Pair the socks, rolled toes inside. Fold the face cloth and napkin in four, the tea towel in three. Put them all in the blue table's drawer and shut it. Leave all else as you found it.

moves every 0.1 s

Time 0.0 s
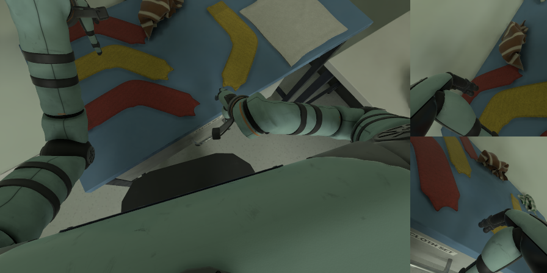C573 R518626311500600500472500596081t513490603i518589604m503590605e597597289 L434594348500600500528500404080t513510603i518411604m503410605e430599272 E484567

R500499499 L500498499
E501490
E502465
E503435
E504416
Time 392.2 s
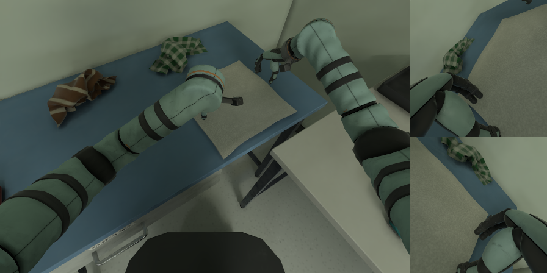C559 R551608377500600500446500584050t513508604i518571606m504571606e587579291 L498608341500600500521500402049t513491604i518430605m503429605e440592288 E500548

R498508498501499500500 L502508501501491500500e506499501
R499508498501499500500 L501508500500493500500e502496504
R499508498500499500500 L500508499500496500500e499496503
R499508499 L499508500
R499508499 L499508499
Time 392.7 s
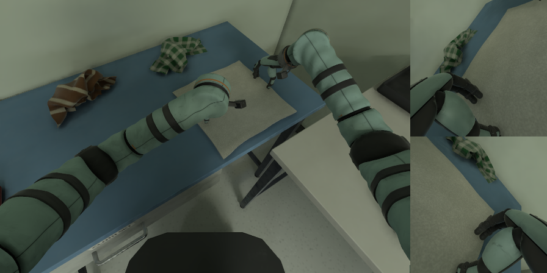C559 R551614377500600500445500583050t513508604i518571606m504571606e586581290 L498614342500600500531500405049t513491604i518430605m503429605e441592288 E500548

R499508498 L499508499500500500500
R500505499 L499506499
R500503499 L500504499
R499502499i500500499
Rm499500500 L500500498
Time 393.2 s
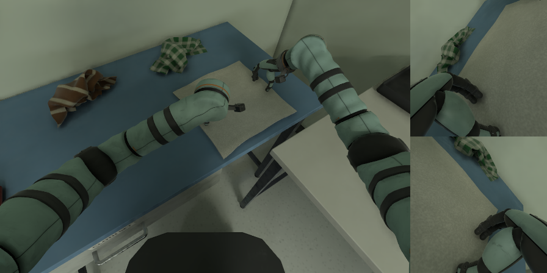C559 R551616378500600500445500583050t513508604i517571605m504571605e586582290 L499617342500600500531500405049t513491604i517430605m503429605e441593288 E500548

R500501499 Lt500501500
hold
Rt500501500i500498500m500499500 Lt500500501
Rt500505500i500494500m500495500 Lt500495500i500505500m500505500
hold
Rt500505500i500495500m500495500 Li500505500
Rt500505500i500495500m500495500 Lt500496500i500505500m500505500
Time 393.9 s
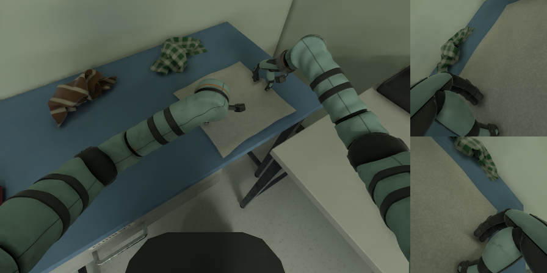C559 R551616378500600500445500583042t513511604i517566605m504566605e586582290 L499617342500600500531500405042t513488604i518434605m503433605e441593288 E500548

Rm500495500 Lt500496500i500505500
Rt500504500i500495500m500495500 Lt500496500i500505500m500504500
Rt500504500i500496500m500496500 Lt500496500i500505500m500504500
Rt500505500i500496500m500496500 Lt500496500i500505500m500504500
Ri500496500m500496500 Lt500496500i500505500m500504500
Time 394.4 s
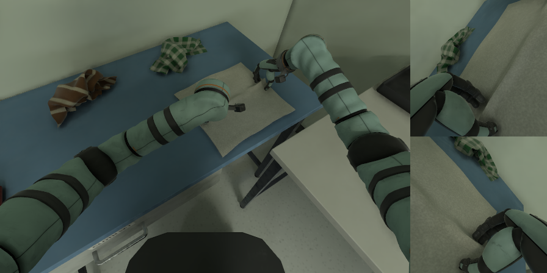C559 R551616378500600500445500583032t513515605i518560605m504559605e586582290 L499617342500600500531500405032t512484604i518440605m504439605e441593288 E500548

Rt500505500i500496500m500496500 Lt500495500i500505500m500504500
Rt500505500i500496500m500496500 Li500506500m500504500
Rt500505500i500496500m500496501 Lt500495500i500506500m500504501
Rt500505500i500496500m500496501 Lt500495500i500506500m500504501
Rt500505500i500496500m500496500 Lt500495500i500507500m500505500
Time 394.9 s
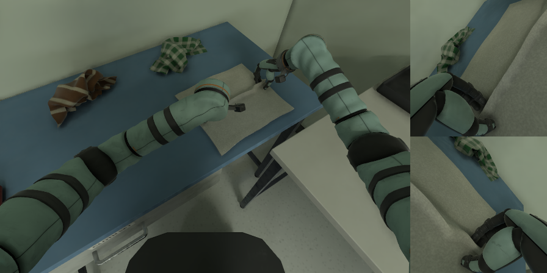C559 R551616378500600500445500583021t513520605i518554605m504554605e586582290 L499617342500600500531500405021t512479605i518447606m504445606e441593288 E500548

Rt500506500i500496500m500495500 Lt501495500i500507500m500506500
Rt500506500i500496500m500495500 Lt501495500i500508499m500506500
Rt500506500i500495500m500495500 L499501499t500495500i500508499m500505500
Rt500507500i500495500m500495500 Lt500494500i500508499m500506500
Rt500508499i500495500m500495500 Lt500494500i500507499m500506500
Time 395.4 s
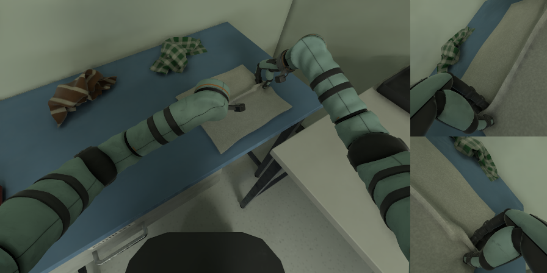C559 R551616378500600500445500583011t512525605i518549606m504548606e586582290 L499616342500600500531500405008t513474605i518455606m504452606e441593289 E500548

Rt501509499i500494500m500494500 Lt500493499i499507498m500506499
Rt501503499i500493499m500494499 Lt500492499i499506498m500507499
Rt501503499i500492499m500499499 Lt500497499m500507499
Ri500492498 Lt500491498i499506498m500503498
Rt501512497i499494498m500496498 Lt501480493i498513495m500507496
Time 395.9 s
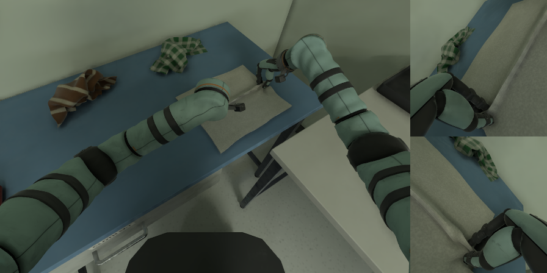C559 R551616378500600500445500583009t512524605i519544606m504546606e586582290 L499616342500600500531500405004t513473605i518458606m504456607e441593289 E500548

Rt503522493i498489495m500492497 Lt503471488i497518491m500510494
Rt504531487i497483491m500489495 L499501499t503469486i497520490
Rt505531487i498482491
Lt503470486m503509495
hold
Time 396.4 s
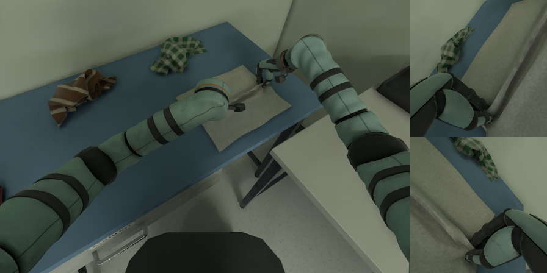C559 R550616378500600500445500583003t511528605i518544606m503544605e586582290 L499617342500600500531500405000t513471605i518459605m502458605e441593289 E500548

Rm501490495
Ri498481491
hold
Rt505530486
Ri498481490m502490495
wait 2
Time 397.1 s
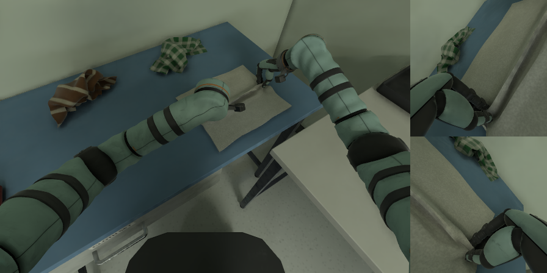C559 R551616378500600500445500583003t511528605i518544606m504543605e586582290 L499617342500600500531500405000t513470605i518459605m503457605e441593289 E500548

hold
R500502499
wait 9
R500501500
R500495499e497493500 L499495499e499492500
R500485499501500500500e496482498 L499485499e498481499
R500475499e494473498 L499476499501500500500e499472497
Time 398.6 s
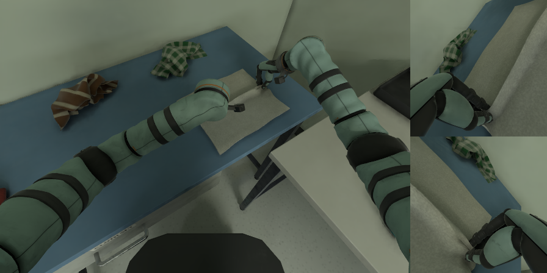C558 R551616379500600501445499583003t511528605i518544606m504543606e585583291 L498616344500600500531500405000t513470605i518459605m503458605e441593289 E500548

R500470497e493469499 L499472497e500469497
R499472497e492469500 L499473496e500470497
R499477499e490471500 L499477498e500471497
R499480500e489473500 L499480500e500472497
R499482499e490474499 L499481500e500472498
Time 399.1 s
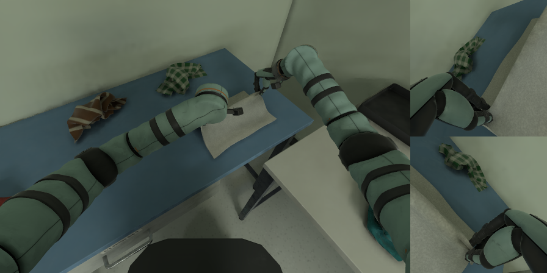C555 R551617386500600501445499583003t511528605i518544606m504543606e582581297 L499617351499600501531501405000t513470605i518459605m503458605e441591295 E500548

R500482499e489474499 L499482499e500473497
R500485498e487474500 L499485498e500473497
R499492498499500499500e488481500 L499492498499500500500e500480497
R499499498 L499498499
R500501499500500500500
